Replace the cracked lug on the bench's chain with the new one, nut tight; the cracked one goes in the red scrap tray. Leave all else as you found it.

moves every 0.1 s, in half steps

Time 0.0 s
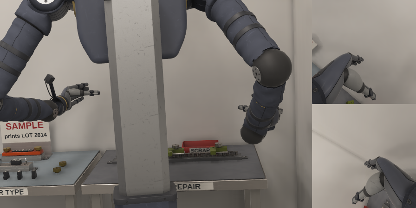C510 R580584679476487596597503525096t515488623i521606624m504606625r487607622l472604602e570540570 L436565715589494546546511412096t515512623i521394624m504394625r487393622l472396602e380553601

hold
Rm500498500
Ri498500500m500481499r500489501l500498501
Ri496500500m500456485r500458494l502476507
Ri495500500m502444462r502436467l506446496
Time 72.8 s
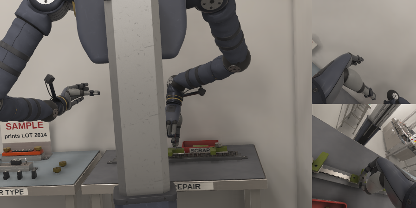C510 R510617709500600500469500405011t515529624i515565625m506545563r490543556l478542551e564543682 L436565715589494546546511412096t515512623i521394624m504394625r487393622l472396602e380553601

R500512500
R500510500
R500504500
hold
hold
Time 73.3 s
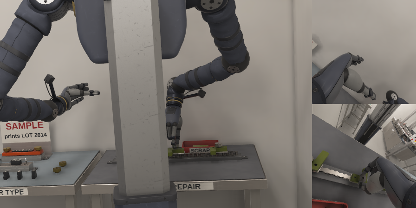C510 R510619709500600500469500405011t515529624i515565625m506545563r490543556l478542551e563543681 L436565715589494546546511412096t515512623i521394624m504394625r487393622l472396602e380553601

R500502500500544500500t501516495i503483495
R500502500500590500500t501517494i503482494e563510454
R500500500500606500500t500518494i503481494
R502500500500606502500
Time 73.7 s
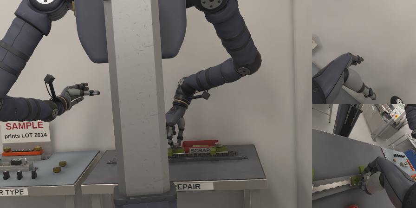C510 R510619709501600500432500427011t515529624i515565625m506545563r490543556l478542551e574545673 L436565715589494545546511412096t515512623i521394624m504394625r487393622l472396602e380553601

R500500500500608502500
R500502500502608500500
R500500500502604500500t503518495
R498500500500602502500e518532405
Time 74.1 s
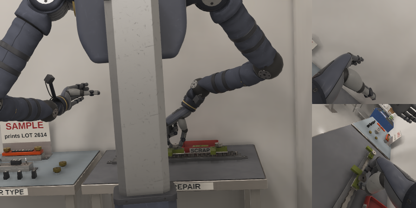C510 R510619709501600500400501508011t514529624i515565625m506545563r490543556l478542551e586547657 L436565715589494545546511412096t515512623i521394624m504394625r487393622l472396602e380553601

R498500500500602502500e484558384
R498500500502602500500
R498502500502604500500e423566381
R498500500502606500500
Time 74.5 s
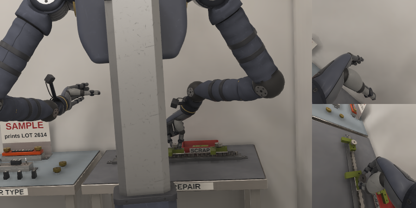C510 R510619709499600500434500575011t514528624i515564625m506545563r490543556l478542551e578560632 L437565715589494545546511412096t515512623i521394624m504394625r487393622l472396602e380553601

R500500500501608498500
R502502500500608498500t504519494i503483494e366536426
R501502498500608498500e404518478
R500502498499608496500e430512517
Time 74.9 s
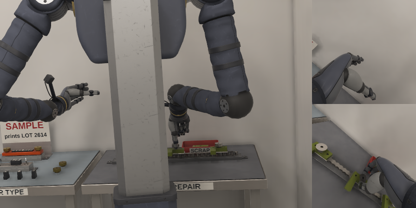C510 R510619709499600499500501600011t514529624i516564625m506545563r490543556l478542551e552568617 L436565715589494546546511412096t515512623i521394624m504394625r487393622l472396602e380553601

R498502500500608498500e442510547
R498502500500604498500t503515496i502484495e450508566
R498500500500572498500t501507498i500494498e469504557
R498500500500534498500t499500500i500501500e490500533
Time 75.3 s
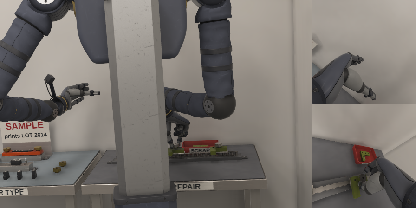C510 R510619709499600501572500569011t515528624i516565625m506545563r490543556l478542551e542570628 L436565715589494546546511412096t515512623i521394624m504394625r487393622l472396602e380553601

Rt500499500i500502500
R500500500498502499500t501497500i501503500
Rt501497500i501503500
R500500500i500503500
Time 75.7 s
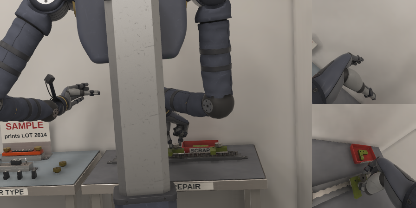C510 R510619709500600500575500566015t515526624i516568625m506545563r490543556l478542551e542570630 L437565715589494546546511412096t515512623i521394624m504394625r487393622l472396602e380553601

R500500500500498500500t500498500m500499503r500498502l500499502
R500500500500464500500t500498500i499501500m500499507r500499504l501498503e565494513
R500500500500420500500m500498507r500497504l501498506
R504500499500396500500m500500506r500499506l500499504
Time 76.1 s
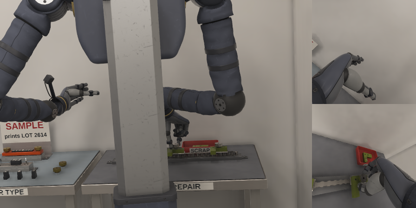C510 R509619710501600500561500579018t515524624i516570625m506543567r490542559l478540553e554568631 L436565715589494546546511412096t515512623i521394624m504394625r487393622l472396602e380553601

R503500497500390502500m500500505r500499503
R500498498500390502500r500500502l500500502
R496498501499392502500r500500502
R498500500499390502500e603418584
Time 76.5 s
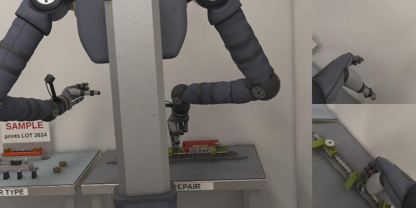C510 R509619709501600500474500596018t515523624i516570625m507543574r490540563l478540558e580558639 L437565715589494546546512412096t515512623i521394624m504394625r487393622l472396602e380553601

R500500500499392502500r500500502l500500501
R504498501499406502500r500500502l500500501
R504496501499422502500
R502498500499430502500
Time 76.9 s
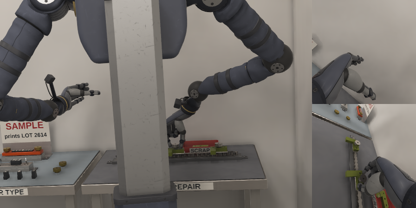C510 R510619709501600500417501555019t515523624i516570625m507543574r490540566l478540559e593540659 L437565716589494546546511412096t515512623i521394624m504394625r487393622l472396602e380553601

R500498500500434502500
R501498504500436502500l501499501
R501500504498436500500
R500500502498432500500
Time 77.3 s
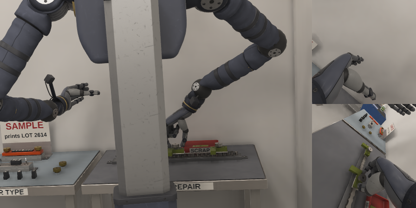C510 R510619710501600500400501509019t515523624i516570625m507543574r490540566l479539560e591531673 L436565715589494546546511412096t515512623i521394624m504394625r487393622l472396602e380553601

R500498498498418500500
R498496499500406502500
R496498501500398502500
R498500500500394500500
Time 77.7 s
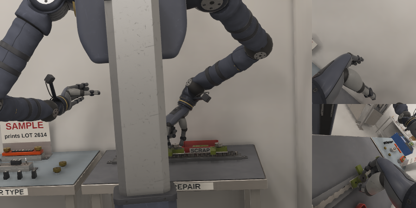C510 R510619709499600501417500444019t515523624i516570625m507543574r490540566l479539560e580533681 L437565715589494546546511412096t515512623i521394624m504394625r487393622l472396602e380553601

R498500500500392498500e411494557
R500498502500392498500
R500498502500392498500
R500500500501398498500
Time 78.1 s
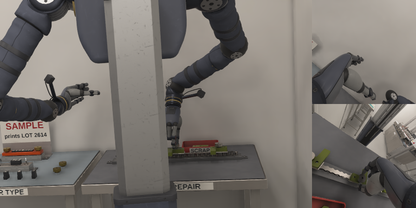C510 R510619709498600500485499401019t515523624i516570625m507543574r490540566l479539560e561532691 L436565716589494546546511412096t515512623i521394624m504394625r487393622l472396602e380553601

R500500502501436498500
hold
R502500501501496498500
Rt500503500i499497500
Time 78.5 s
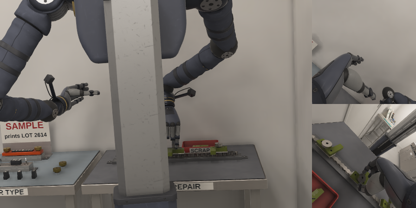C510 R510619709499600500513500401019t515523624i516570625m507543574r490540566l479539560e556531693 L436565715589494546546511412096t515512623i521394624m504394625r487393622l472396602e380553601

Rt500504500i499496500
hold
Rt500503500i500495500
Rt500503500
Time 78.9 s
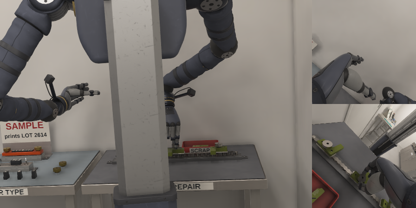C510 R510619709500600500513500401013t515527624i515567625m507543574r490540566l479539560e556531693 L436565715589494546546511412096t515512623i521394624m504394625r487393622l472396602e380553601

Ri501500500
Ri501495499
Rt501509498i502489497m500500498r500500498l500500498
Rt502515496i502482495m500500497r500500497
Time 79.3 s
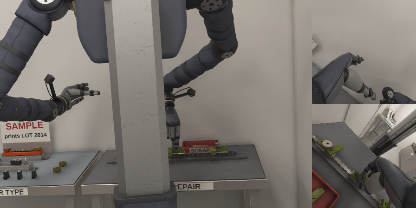C510 R510619709500600500513500401012t515528624i515566626m507543573r490540566l479539560e556531693 L436565715589494546546511412096t515512623i521394624m504394625r487393622l472396602e380553601

Rt502516495i503482494m500500497l501500497
R502500500500508500500t502518495i503481494m500500497r500500497l501501497e503494505
R502500500500546500500m500500497r500500497
R502500500500586500500t502519494i502481493m500500497r500500497l500500497
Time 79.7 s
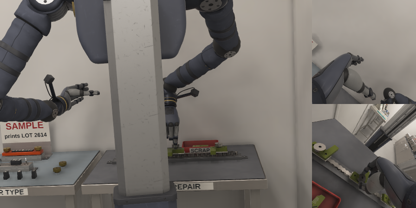C510 R509619709500600500489500401010t514529624i516564625m507543569r490540561l479540556e558531693 L436565716589494546546511412096t515512623i521394624m504394625r487393622l472396602e380553601

R502500500500604500500t503519494m500500497r500500497l500500498
R502500500500608502500i502481494m500500497l500500498e586506456
R502500500500608502500t504519494m500500497r500501497l500501498
R502500500500608502500
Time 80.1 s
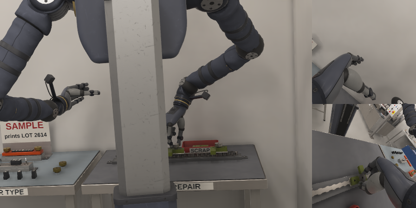C510 R510619710501600500427501431010t514529624i515564625m507543566r491540559l479540553e576533684 L437565715589494546546511412096t515512623i521394624m504394625r487393622l472396602e380553601

R501500498500604502500m500501498l500501498e577494446
R501502498500600502500m500501498r499501499
R501502498500590500500
R501500496500578502500t504517495i503482494m500501499r499501499l500501499e537502460
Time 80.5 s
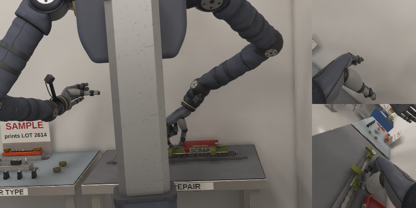C510 R510619710501600500400501506010t514529624i515565625m507544563r490541557l478541551e589531674 L436565715589494546546511412096t515512623i521394624m504394625r487393622l472396602e380553601

R499500496500572502500i503483494r500501499e527528442
R497500495499570502500e515554420
R497500495500570502500t503517495r500501499e502566409
R497500497502572500500t504519494i503483494
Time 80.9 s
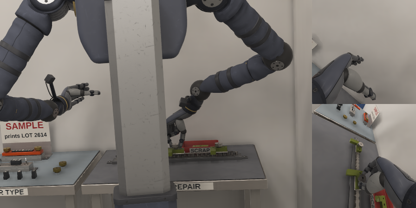C510 R510619709500600499417500555011t514528624i515564625m507545563r490542556l478542551e593540659 L437565716589494545546511412096t515512623i521394624m504394625r487393622l472396602e380553601

R498500499502582500500t505520494i503482494
R498500499500596500500r500501500
R498500499500604500500
R498500499502608500500
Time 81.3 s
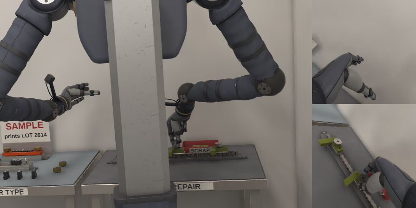C510 R510619710499600499474501597011t514528624i516564625m507545563r490543556l478542551e582557638 L437565715589494545546511412096t515512623i521394624m504394625r487393622l472396602e380553601

R498500499501610498500e377568427
R498500499501610498500
R498502499500608498500e383534492
R498500499500608498500t505519494i502483494e411516539
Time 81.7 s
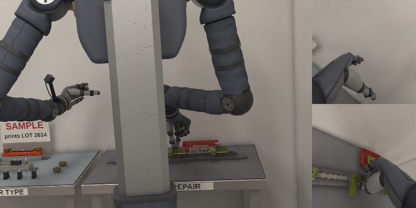C510 R510619709499600500553501585011t514529624i516565625m507545563r490543556l478542551e556568628 L436565715589494546546511412096t515512623i521394624m504394625r487393622l472396602e380553601

R498500500500582498500t502509498i501491498e436508541
R498500500500542498500t500499500i500499500
R500498500500516498500t500498500i501501500
R500500498t501497500i501502500
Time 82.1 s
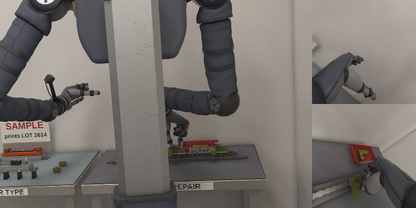C510 R510619709500600500575500566014t513527624i515566626m507545563r490543556l478542551e547569634 L436565715589494546546511412096t515512623i521394624m504394625r487393622l472396602e380553601

Rt500496500i500503500
Rt500497500i500503500
R500500500
R500500500500472500500t501499500m500499504r500498503l500499503
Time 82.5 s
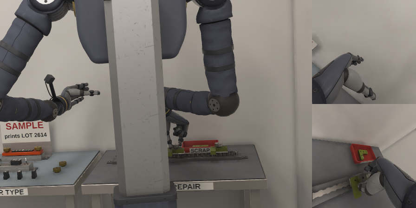C510 R509619709500600500574500568019t514524624i516569626m507545563r490543556l478542551e546569634 L436565715589494546546511412096t515512623i521394624m504394625r487393622l472396602e380553601

R500500502500426500500t501499500m500499506r500497504e591484500
R502500500500400502500i499501500r500498507l501498506
R504500499500392502500m499500506r500499505e631456521
R502500500500390502500m499500505r500499503l500500503
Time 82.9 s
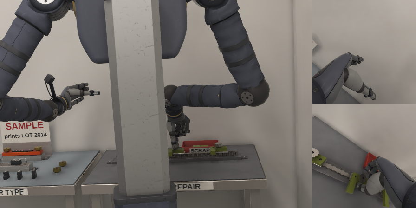C510 R510619709501600500508500600019t515523624i515571626m506544570r490540563l479539557e569563636 L437565715589494545546512412096t515512623i521394624m504394625r487393622l472396602e380553601

R500498500500392502500m500500502r500500502l500500502
R498498499499392502500m500500502r500500502l500500502e596420571
R498498499499390502500m500500502r500500502
R502498501500402502500r500500502
